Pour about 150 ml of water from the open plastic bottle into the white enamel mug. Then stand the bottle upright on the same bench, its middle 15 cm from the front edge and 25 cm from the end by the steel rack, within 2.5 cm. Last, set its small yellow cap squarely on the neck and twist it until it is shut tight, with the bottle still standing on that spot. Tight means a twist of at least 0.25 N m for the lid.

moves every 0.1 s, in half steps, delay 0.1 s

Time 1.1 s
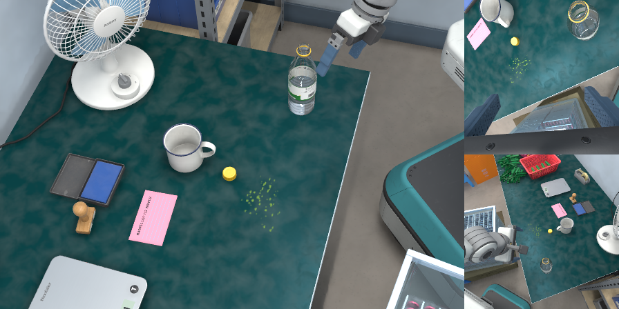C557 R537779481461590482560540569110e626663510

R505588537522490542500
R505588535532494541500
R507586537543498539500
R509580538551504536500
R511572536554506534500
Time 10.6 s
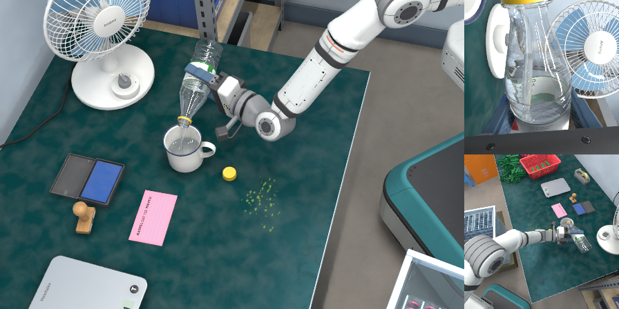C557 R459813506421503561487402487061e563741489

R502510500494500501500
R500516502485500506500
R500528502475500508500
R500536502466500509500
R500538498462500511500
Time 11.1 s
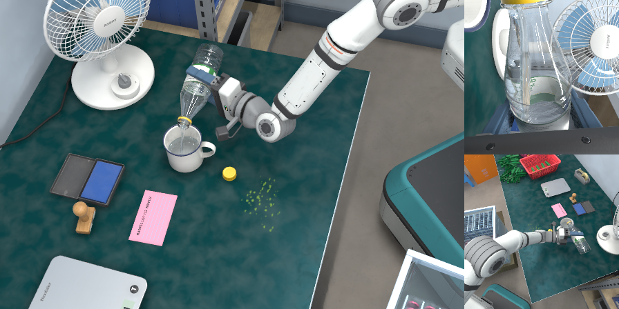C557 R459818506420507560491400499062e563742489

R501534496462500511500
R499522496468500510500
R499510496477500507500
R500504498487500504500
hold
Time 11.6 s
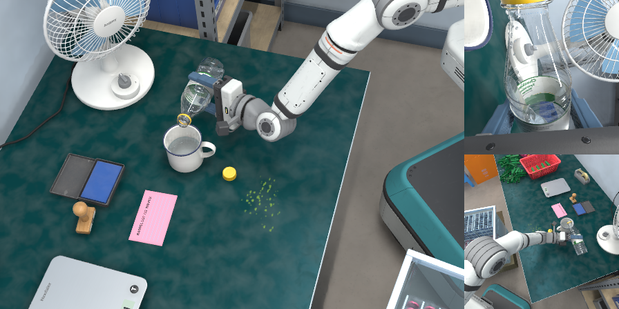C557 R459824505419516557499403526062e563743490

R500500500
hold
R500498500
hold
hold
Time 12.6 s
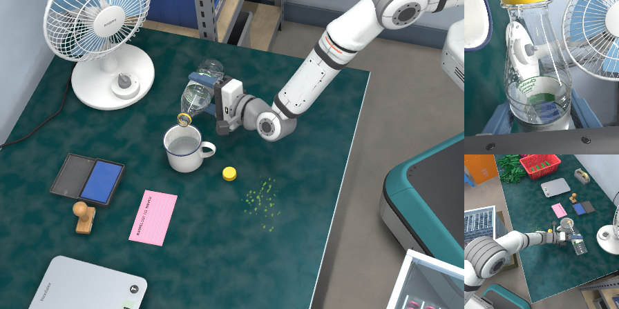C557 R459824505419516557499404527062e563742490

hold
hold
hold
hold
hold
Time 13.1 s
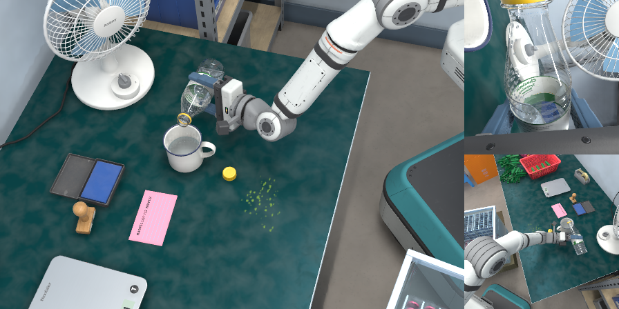C557 R459824505419516557499404527062e563742490

hold
hold
hold
R501494496492500503500
R503488490481500505500
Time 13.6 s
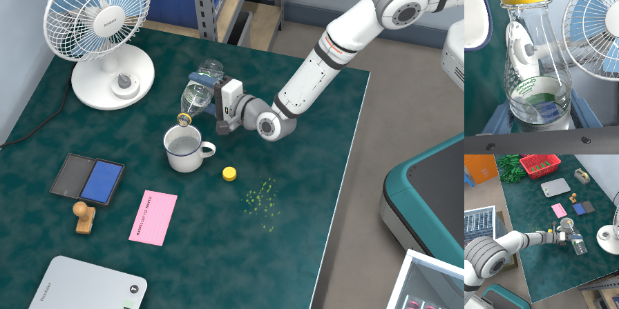C557 R459824505419517557499404527062e563742490

R513480482471500508500
R524476477464498511500
R542472472456498512500
R561472468450498511500
R578472465448496511500
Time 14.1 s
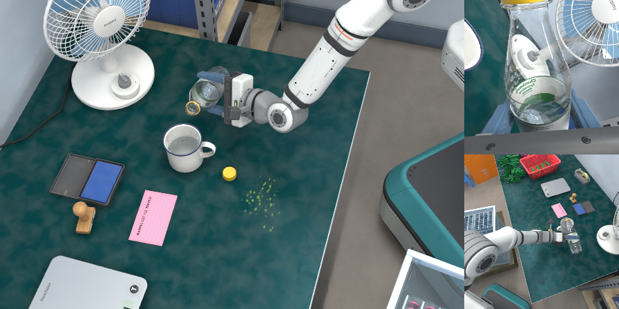C557 R465819500417526549507417555062e565731489

R588474464450492511500
R590478465450486511500
R588480464450484511500
R582486467450480509500
R573492468452478507500
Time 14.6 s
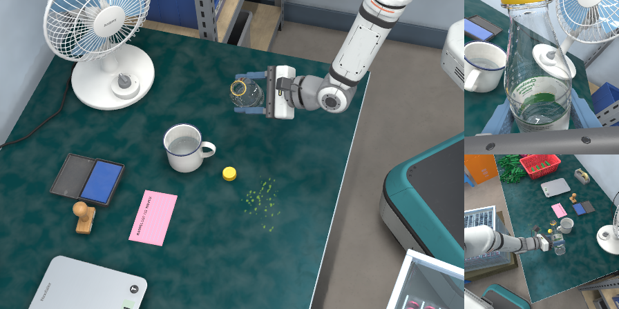C557 R487813491410535526506450587062e575709489

R565498473455474506500
R556504474457474504500
R548512477459474502500
R541520480464476501500
R535530483472478500500
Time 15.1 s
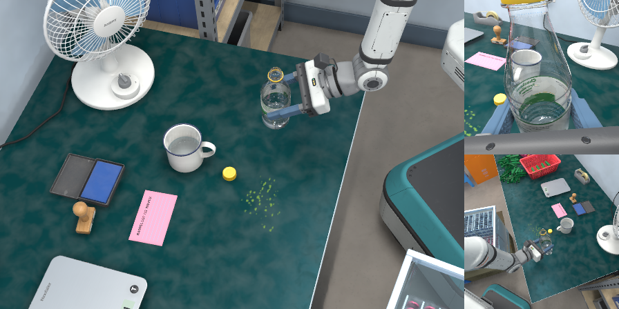C557 R502814484407536493487487598062e578702494

R528538486478480501500
R520544491488486500500
R513542496
R507532497500498500500
R502522498500500500526
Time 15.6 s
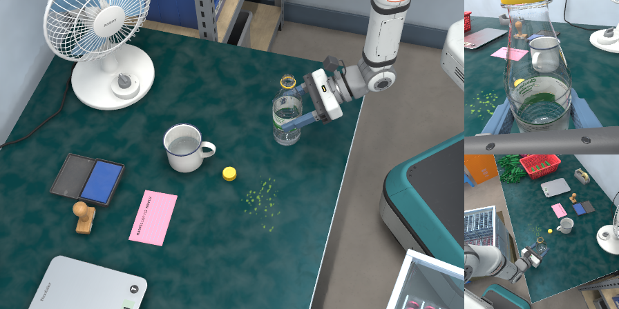C557 R508823482409534477476499597062e572710497

R500512500
hold
hold
hold
hold
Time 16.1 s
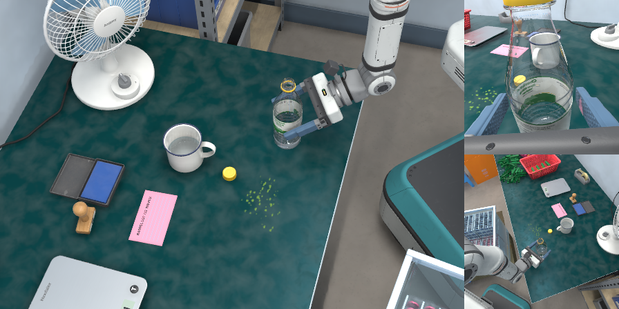C557 R508825481409534478476500597088e570713497

hold
hold
R504480501502496500519
R506456501506492501500
R506430501512486498500
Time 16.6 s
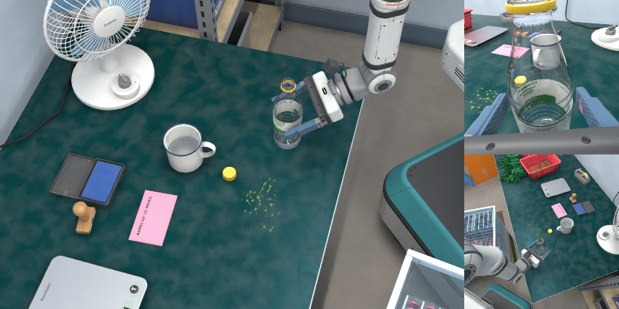C557 R509823481409535476474498597092e571712497

R503418496521480495500
R495416489532476490500
R490424484542474486500
R480440483549474483500
R474456484549476483500
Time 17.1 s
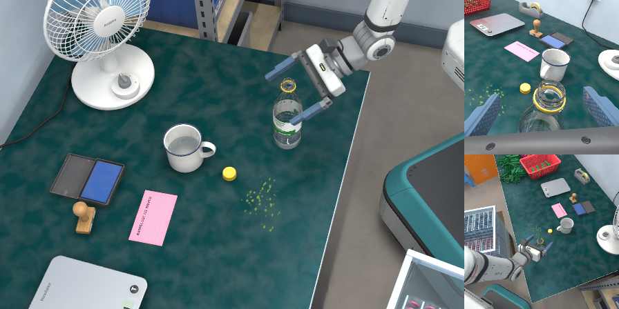C557 R508804479418548471456477587107e585690503

R470468484549476481500
R470474486549476481500
R468480485548474479500
R466488483546470478500
R467498477542466478500
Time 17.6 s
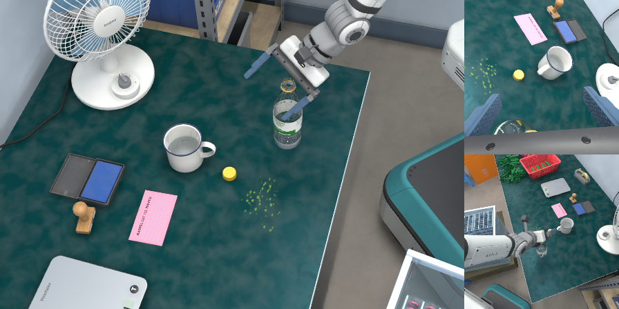C557 R500797475433572480433454559107e594681503

R470508473538462477500
R470518471533460479500
R472528470529456478500
R474536470526452477500
R476540472523452479500
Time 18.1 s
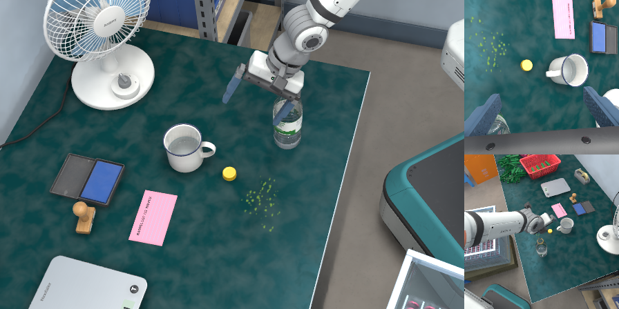C557 R492801468455588485411457516107e588688499

R477548476521450481500
R479552481519450483460
R478556485517448482460
R480556487517448482460
R480558487516448484500
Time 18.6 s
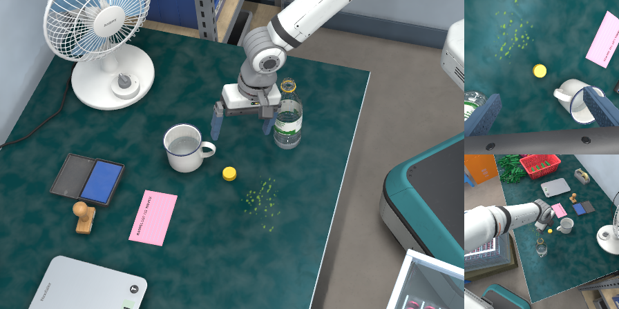C557 R486813463478597486409475468103e576705494

R482560487516446486460
R484560488516446488467
R483558489516448488500
R485552490514454490500
R487546492511460492500
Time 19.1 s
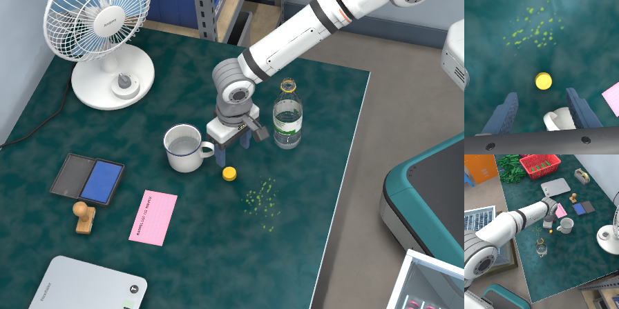C557 R482828460495600494432493427058e566729490

R491534493509468495500
R495526495507476497500
hold
hold
R500498500500500500500
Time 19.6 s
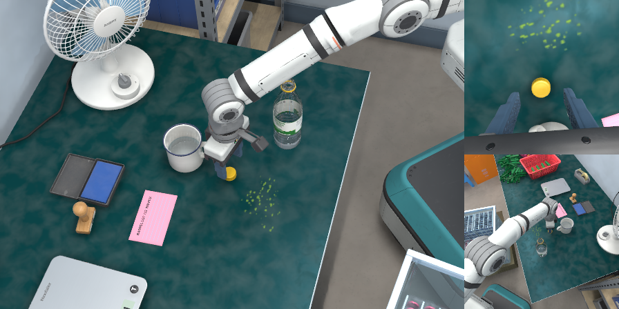C557 R480835459500600500448500414056e563745487

R500500500
hold
hold
R497516504
R495532505
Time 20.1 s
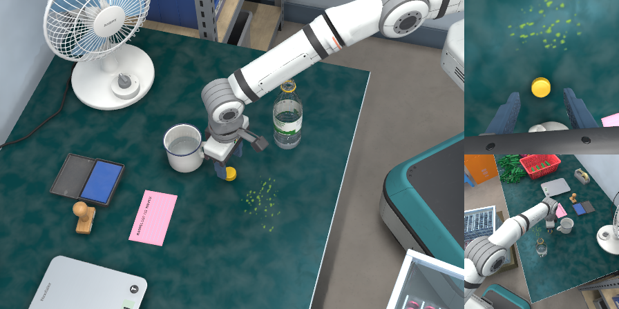C557 R480835459500600500449500414056e563745487

R495544507
R495540503
R498534502
R500524500500500500460
R500512500500500500460
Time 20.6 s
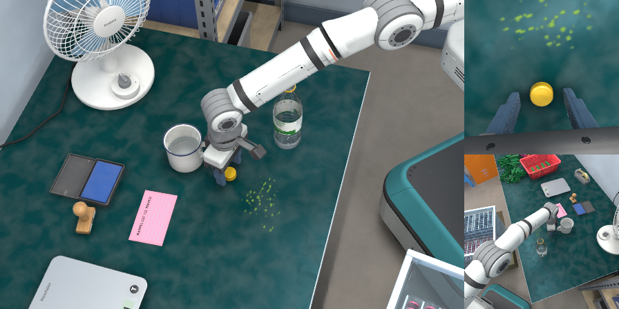C557 R479845460500600500449500414056e562755488

R500504500500500502460
R500500500500500502460
R500498500500500500460
hold
R502498500
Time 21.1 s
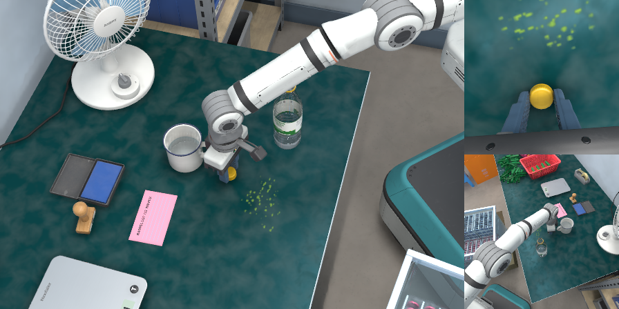C557 R479846460500600500449500414031e562755488

R506480499500498498500
R512458500500496498500
R520434501501492496500
R527416506501490496500
R532400513501486496500
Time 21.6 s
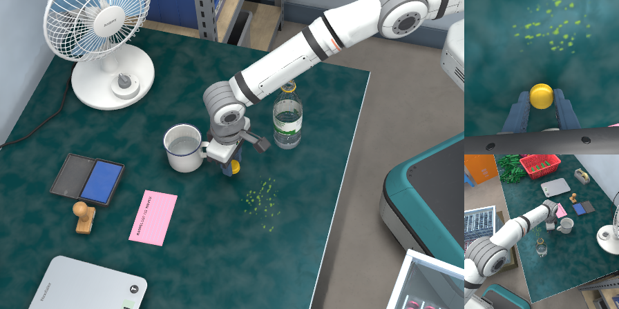C557 R482836460502600500452501412031e563746488

R535390521500484498500
R540388532502480500500
R543390539502476500500
R546392543500472500500
R550396548500472500500
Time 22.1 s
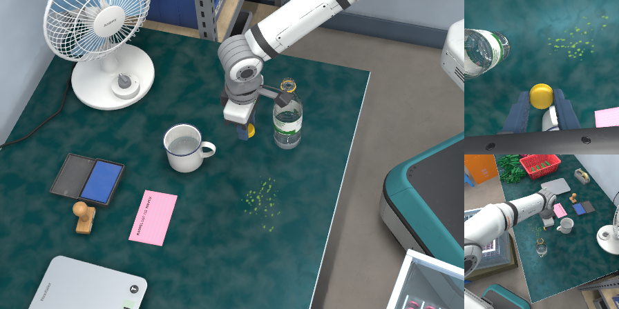C557 R492809467501600501468502405031e570715491

R555400550500472502500
R560408549500472502500
R564428546500476500500
R563448539500480500500
R554468532498484500500
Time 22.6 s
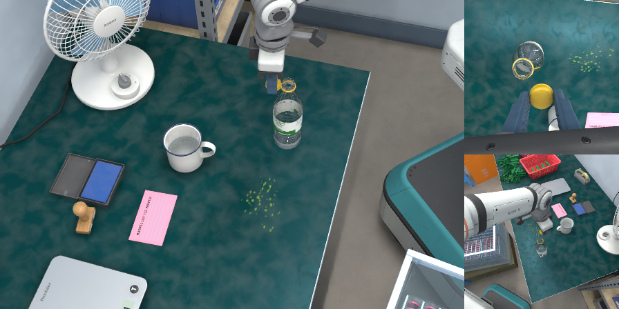C557 R507787479500600501490501400031e586689500

R541478524498488498500
R522488513500494498500
R508496503
hold
hold
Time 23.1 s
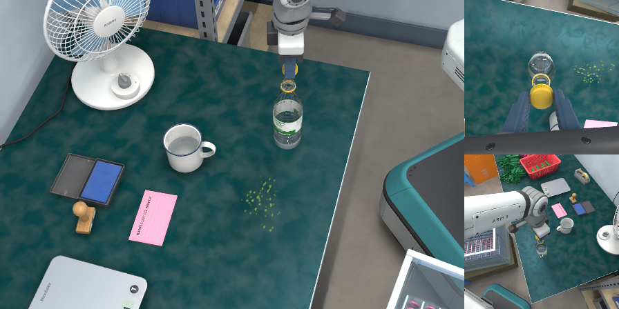C557 R514783483500600500497500400031e594681503

R498516502
R498530502
R498538502
R500534500
R500530500
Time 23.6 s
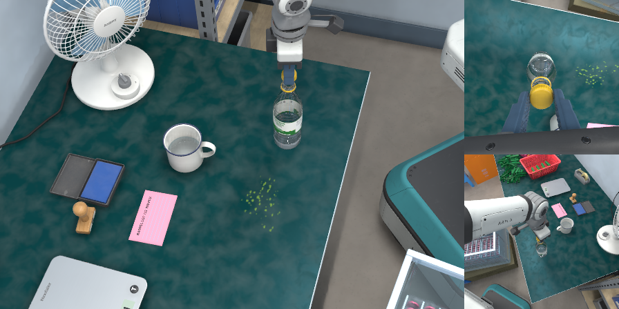C557 R513789483500600500497500400031e592683503

R500526500
R500518500
R500514500500502500500
R500514500500514500500
R500514500500530498500
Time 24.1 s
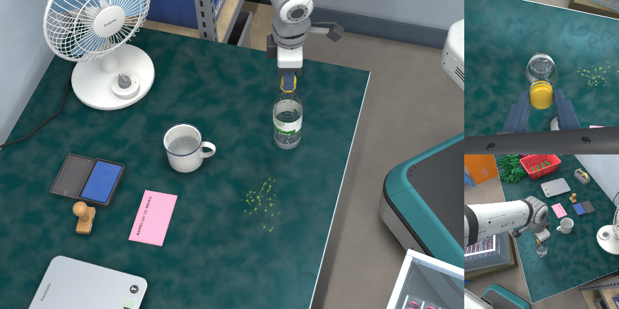C557 R513793483499600500496500400031e590685502

R502516500498554498500
R500514500498574498500
R502506502500590500500
R502508500500598500500
R502508500500604500500
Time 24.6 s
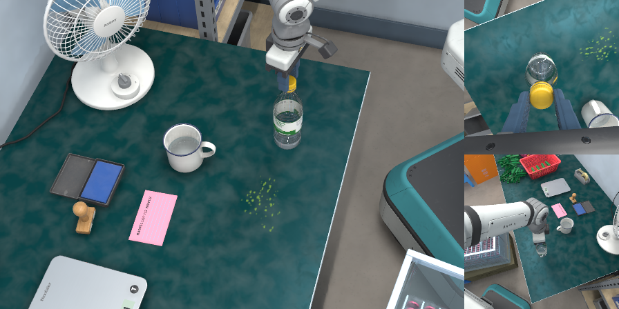C557 R513794483499600500442500419031e589686502

R502508500500604498500
R502508500500604498500
R502508500500604498500
R502508500498606500500
R502508500498606498500
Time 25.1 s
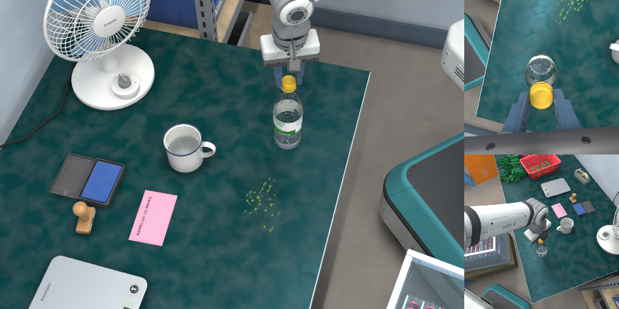C557 R513795483499600500400499496031e589685502

R502508500498606498500
R502508498500604498500
R502508498500604498500
R502508498498604498500
R500508498498606500500
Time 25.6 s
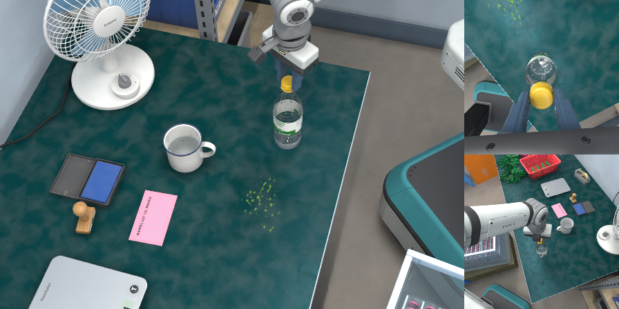C557 R514795483499600501436499577031e589685502

R500508498498606500500
R500508498498606500500
R500508498498604500500
R500512498498600500500
R500516498498596500500
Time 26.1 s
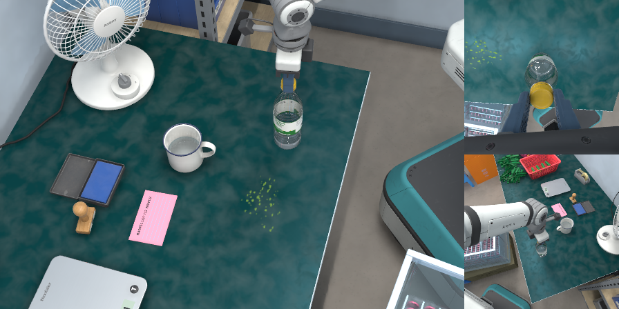C557 R514795483500600501522499598031e589686502

R500516498498590500500
R500516498498586500500
R500516500498580500500
R500516500498576500500
R500516500498572500500
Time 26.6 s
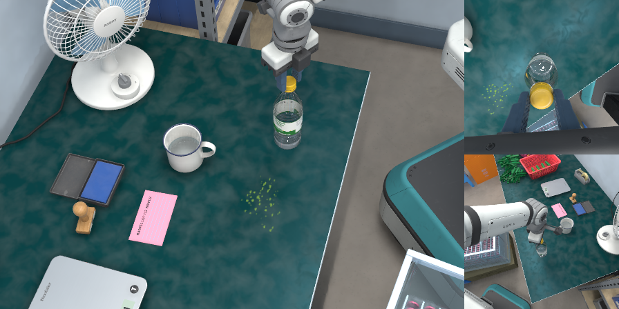C557 R514795483500600501583500556031e589686502

R500514498498566500500
R500508498498542500500
R500502500500518500515
R500500500500504500512
hold
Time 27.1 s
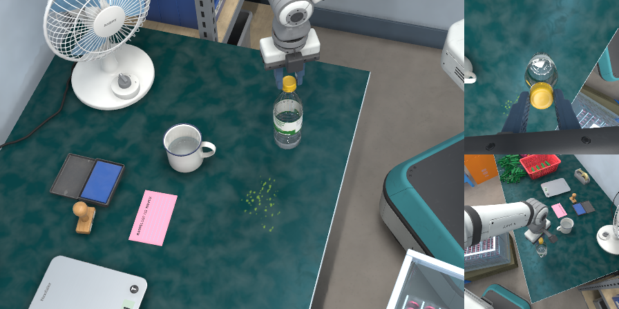C557 R514795483500600500598500522033e589686502

hold
R500496500
R500486500
R500474502500500500475
R500478502
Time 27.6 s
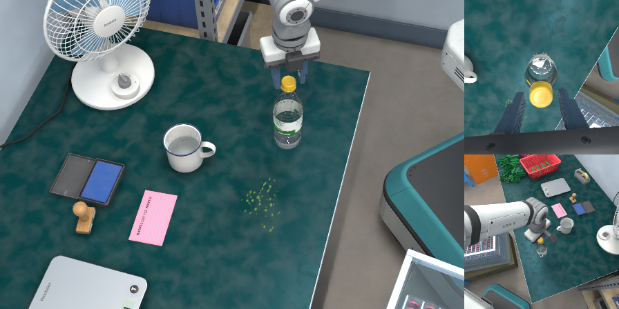C557 R514793483500600500598500522039e590685502

hold
hold
hold
hold
R500506500
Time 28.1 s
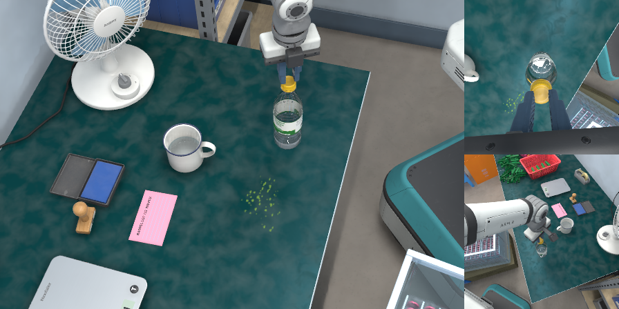C557 R514791483500600500598500522018e590684503

R500514500500502500500
R500520500500508500500
R500524500500516500500
R500528500500532500500
R500532500500548498500
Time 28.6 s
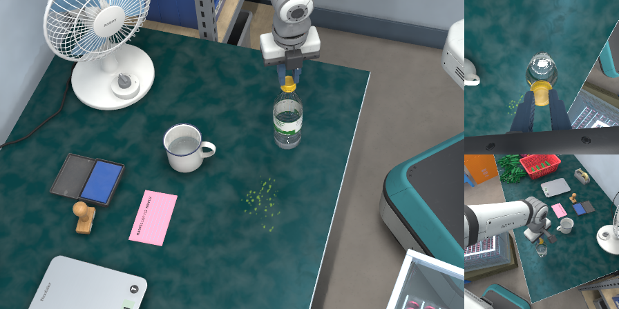C557 R513793483499600500599501511018e590685502

R502534500500556498500
R502534500500556498500
R502532500500556498500
R502532500500558498500
R500534500500558498500
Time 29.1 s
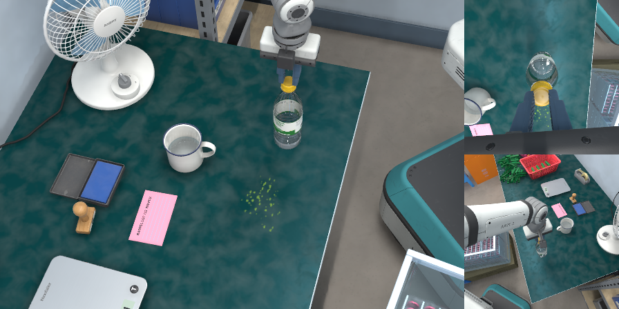C557 R513793483499600500595501469018e590685502

R500534498498554498500
R500534498498536498500
hold
hold
hold
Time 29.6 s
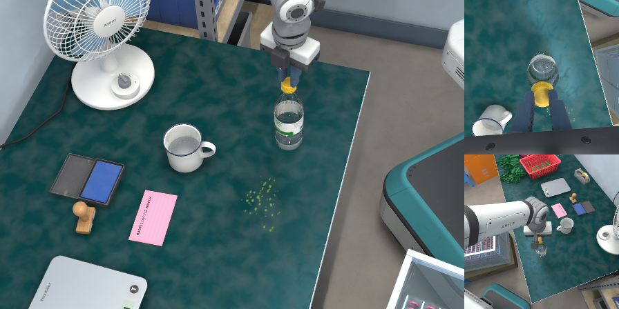C557 R513793483500600500582500443018e589685502

R500518500
R500502500502502500540
R500482500502502500540
R502458502500502500540
R500434500500502500540
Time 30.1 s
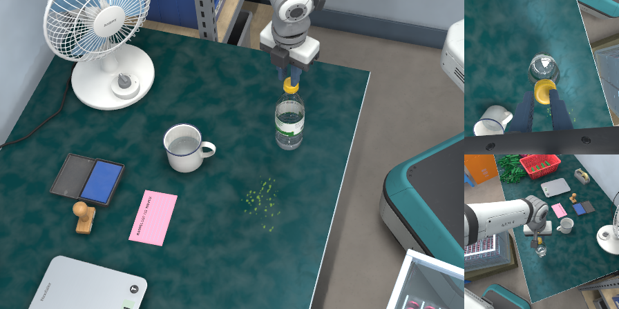C557 R514791483500600500582500442024e590685502

R500424500500500500540
R500432500500500500540
R500446500500500500540
R502472500500500500534
R500490500
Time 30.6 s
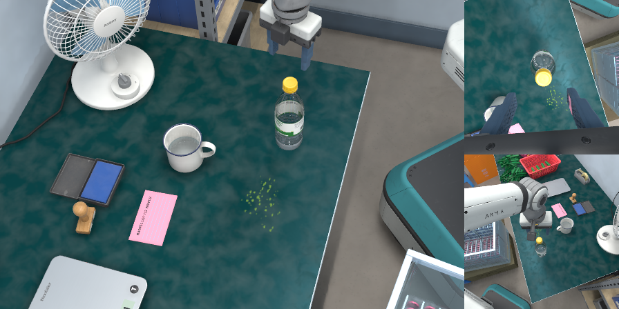C557 R514775483500600500581500442069e596679504

hold
hold
hold
hold
hold
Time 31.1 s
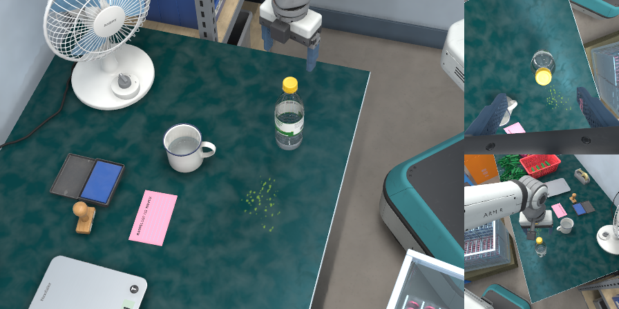C557 R514774483500600500581500442090e596679504

hold
hold
hold
hold
hold
